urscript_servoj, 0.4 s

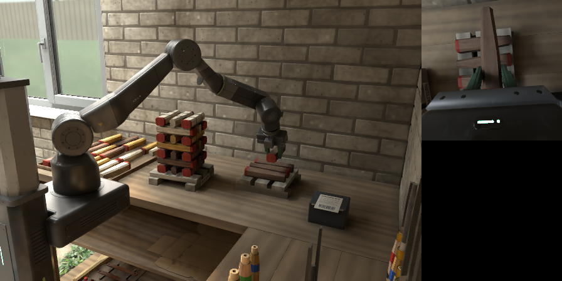R joints 39 64 48 24 49 -53, 656 -463 151, 48 2 -88, 2 -100 -1, 39. Torso joints 517. Base. Camera -689 -893 625, 84 45 -29, 48 -88 1
servoj([0.6730, 1.1146, 0.8307, 0.4260, 0.8486, -0.9231])
rq_move(164)
set_torso([0.517])
set_base([0.000, 0.000, 0.0000])

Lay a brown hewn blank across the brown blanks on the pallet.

servoj([0.7221, 1.1763, 0.7521, 0.4401, 0.8777, -0.9720])
rq_move(194)
set_base([0.000, 0.000, 0.0002])
